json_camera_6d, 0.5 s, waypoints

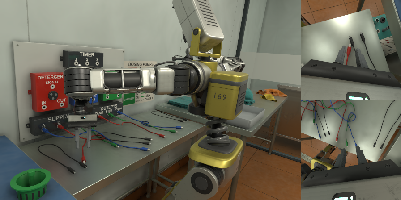R 172 -106 1265, -37 93 2, 14 3 99, 30. L -267 181 823, 10 96 -25, -94 1 -35, 31. Base. Camera 460, 8 -97 -24
{"right": {"position": [0.172, -0.106, 1.265], "rotation": [-0.917, -0.374, 0.139, 0.136, 0.034, 0.990], "gripper": 0.030}, "left": {"position": [-0.267, 0.181, 0.823], "rotation": [0.334, -0.270, -0.903, -0.937, 0.009, -0.350], "gripper": 0.031}, "base": [0.000, 0.000, 0.000]}

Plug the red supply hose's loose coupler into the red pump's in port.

{"right": {"position": [0.172, -0.106, 1.265], "rotation": [-0.918, -0.370, 0.140, 0.135, 0.040, 0.990], "gripper": 0.030}, "left": {"position": [-0.273, 0.232, 0.835], "rotation": [0.341, -0.271, -0.900, -0.934, 0.010, -0.357], "gripper": 0.031}, "base": [0.000, 0.000, 0.000]}
